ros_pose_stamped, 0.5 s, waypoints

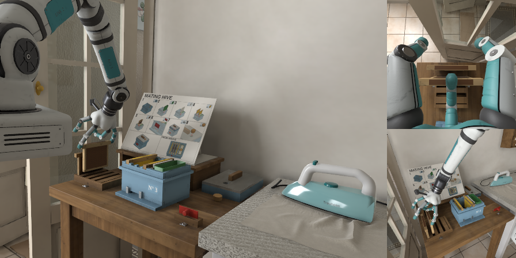R 453 524 974, -17 55 -82, 75 -46 -46, 105, tips 0 -80 147, 76 -24 147, 49 66 147, 12 -16 109, -79 -27 147. Base. Camera -25 -698 1227, 63 76 -15, 77 -63 5
pose: {position: {x: 0.4527, y: 0.5237, z: 0.9741}, orientation: {x: -0.854, y: -0.424, z: -0.050, w: 0.296}}
gripper: {position: 0.1054}
thumb: {thumb_x: 0.0000, thumb_y: -0.0805, thumb_z: 0.1468}
index: {index_x: 0.0757, index_y: -0.0244, index_z: 0.1466}
middle: {middle_x: 0.0493, middle_y: 0.0656, middle_z: 0.1469}
ring: {ring_x: 0.0116, ring_y: -0.0158, ring_z: 0.1090}
little: {little_x: -0.0791, little_y: -0.0273, little_z: 0.1465}
base: {forward: 0.0000, left: 0.0000, turn_left: 0.000}

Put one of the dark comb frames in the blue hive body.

pose: {position: {x: 0.4692, y: 0.4847, z: 1.0558}, orientation: {x: -0.850, y: -0.430, z: -0.047, w: 0.301}}
gripper: {position: 0.0906}
thumb: {thumb_x: 0.0000, thumb_y: -0.0810, thumb_z: 0.1467}
index: {index_x: 0.0758, index_y: -0.0245, index_z: 0.1465}
middle: {middle_x: 0.0353, middle_y: 0.0526, middle_z: 0.1500}
ring: {ring_x: 0.0116, ring_y: -0.0159, ring_z: 0.1095}
little: {little_x: -0.0627, little_y: -0.0184, little_z: 0.1496}
base: {forward: 0.0000, left: 0.0002, turn_left: 0.000}
